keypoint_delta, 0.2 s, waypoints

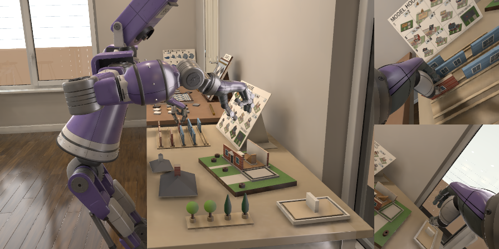R 156 275 1115, 38 91 19, 81 -42 40, 34, tips 15 22 124, 24 71 126, 6 71 126, -10 40 66. L -57 535 1984, 0 100 0, -99 0 -10, 4, tips 15 -38 124, 24 -57 125, 6 -57 125, -10 -41 62. Base. Camera 592, -1 27 96, 100 2 0

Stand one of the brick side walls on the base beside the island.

R500500500504498502496502499t500500500i500500500r500500500 L500500500505500500496500499t501493498i499504499m500503499r500500497 B500500500
